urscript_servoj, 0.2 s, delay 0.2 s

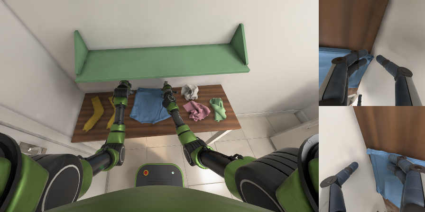R joints -19 15 73 -65 -19 -104, 731 -38 845, 65 14 -75, -76 10 -64, 66, tips 0 -40 145, 12 44 146, -12 42 146. L joints 1 13 89 -9 -32 -157, 715 231 874, 51 -9 -86, 84 28 47, 19, tips 0 19 145, 12 -18 146, -12 -18 146. Torso joints 621. Base. Camera 101 1 1612, 52 0 -85, 0 -100 0
servoj([-0.3395, 0.2684, 1.2814, -1.1350, -0.3284, -1.8067]) # right
rq_move(121) # right
set_thumb([0.000, -0.040, 0.145]) # right
set_index([0.012, 0.044, 0.146]) # right
set_middle([-0.012, 0.042, 0.146]) # right
servoj([0.0227, 0.2183, 1.5446, -0.1623, -0.5624, -2.7347]) # left
rq_move(216) # left
set_thumb([0.000, 0.019, 0.145]) # left
set_index([0.012, -0.018, 0.146]) # left
set_middle([-0.012, -0.018, 0.146]) # left
set_torso([0.621])
set_base([0.000, 0.000, 0.0000])

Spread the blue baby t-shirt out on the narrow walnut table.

servoj([-0.3370, 0.2664, 1.2703, -1.2574, -0.3117, -1.6882]) # right
rq_move(117) # right
set_index([0.012, 0.049, 0.148]) # right
set_middle([-0.012, 0.040, 0.146]) # right
servoj([0.0226, 0.2192, 1.5440, -0.1625, -0.5630, -2.7346]) # left
set_index([0.012, -0.017, 0.146]) # left
